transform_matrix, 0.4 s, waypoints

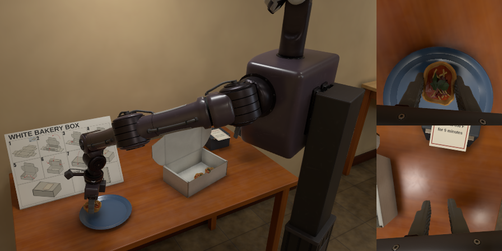R 380 -296 152, 22 -3 -97, -10 -99 0, 25. L 565 410 46, 9 11 -99, 75 -66 0, 44. Base. Camera -337 901 876, 59 -68 -44, -75 -66 2
right matrix: 0.969 -0.103 0.223 0.380 -0.099 -0.995 -0.026 -0.296 0.224 0.003 -0.974 0.152; gripper: 0.025
left matrix: 0.650 0.754 0.093 0.565 0.746 -0.657 0.110 0.410 0.144 -0.002 -0.990 0.046; gripper: 0.044
base: 0.000 0.000 0.000

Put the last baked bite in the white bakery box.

right matrix: 0.969 -0.103 0.223 0.380 -0.100 -0.995 -0.026 -0.296 0.224 0.003 -0.974 0.152
left matrix: 0.650 0.754 0.092 0.563 0.746 -0.656 0.110 0.405 0.143 -0.003 -0.990 0.057
